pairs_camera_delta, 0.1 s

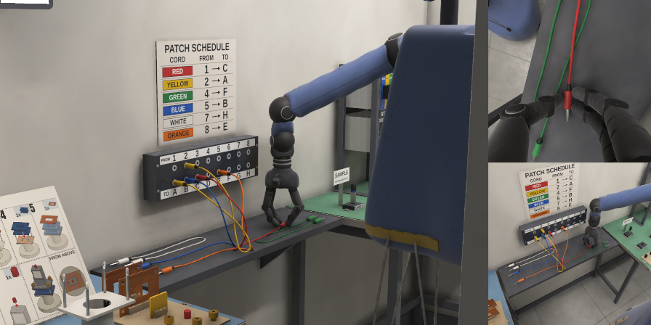R 122 188 2489, 0 98 18, -93 -6 36, 14, tips 0 -23 176, 15 13 178, -15 14 178. Base. Camera 1481, 0 -98 -18

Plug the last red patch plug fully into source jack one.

position x=+0 y=+4 z=+1 rotation rx=+0.3 ry=+0.0 rz=+0.5 grip=-3 thumb thumb_x=+0 thumb_y=-2 thumb_z=+1 index index_x=+0 index_y=-6 index_z=+0 middle middle_x=+0 middle_y=-5 middle_z=+0 | base forward=+0 left=+0 turn_left=+0.0
